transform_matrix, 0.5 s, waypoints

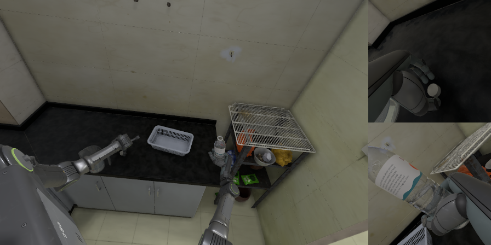R 826 96 241, 14 98 -15, 98 -12 13, 8, tips 17 36 147, 24 62 148, 5 62 147, -14 59 145, -33 106 130. L 503 612 24, -1 0 -100, 0 -100 0, 45, tips 18 -24 148, 28 -87 149, 8 -87 149, -12 -48 79, -25 -46 71. Camera 199 -145 1038, 58 45 -68, 68 -72 10
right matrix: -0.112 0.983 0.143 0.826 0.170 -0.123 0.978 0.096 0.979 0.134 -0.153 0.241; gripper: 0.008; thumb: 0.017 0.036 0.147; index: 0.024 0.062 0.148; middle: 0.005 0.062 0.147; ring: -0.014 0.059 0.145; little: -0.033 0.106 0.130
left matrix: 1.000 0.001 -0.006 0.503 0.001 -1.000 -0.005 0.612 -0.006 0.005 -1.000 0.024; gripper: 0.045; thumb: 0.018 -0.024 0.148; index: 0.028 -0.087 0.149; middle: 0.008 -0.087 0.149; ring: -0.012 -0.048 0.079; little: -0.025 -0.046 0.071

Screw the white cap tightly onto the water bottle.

right matrix: -0.111 0.983 0.143 0.827 0.174 -0.122 0.977 0.096 0.978 0.133 -0.157 0.241; gripper: 0.000; thumb: 0.020 0.046 0.145; index: 0.024 0.056 0.146; middle: 0.005 0.061 0.147
left matrix: 1.000 0.000 -0.003 0.503 0.000 -1.000 -0.003 0.612 -0.003 0.003 -1.000 0.018; gripper: 0.046; middle: 0.008 -0.088 0.149; ring: -0.012 -0.049 0.079; little: -0.025 -0.047 0.071
